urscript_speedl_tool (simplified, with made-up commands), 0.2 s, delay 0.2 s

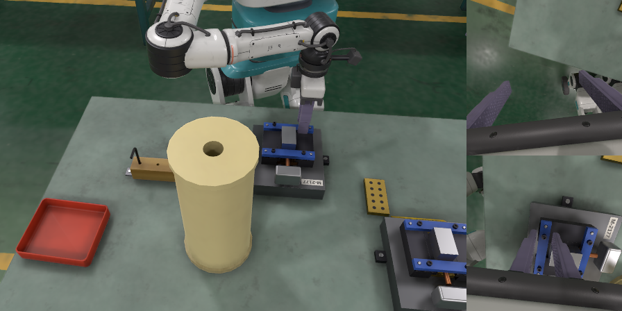R 175 698 700, 0 100 0, -9 0 -100, 29. L 606 497 810, 0 100 0, -94 0 -34, 128. Base. Camera 790, 0 76 65, 100 0 0

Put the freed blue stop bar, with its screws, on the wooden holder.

right: speedl(in_tool([0.000, 0.001, 0.029, 0.00, 0.00, 0.00]), a=5)
right: rq_move(197)
left: speedl(in_tool([0.000, 0.000, 0.000, 0.00, 0.00, 0.00]), a=5)
left: rq_move(0)
set_base([0.000, 0.000, 0.00])
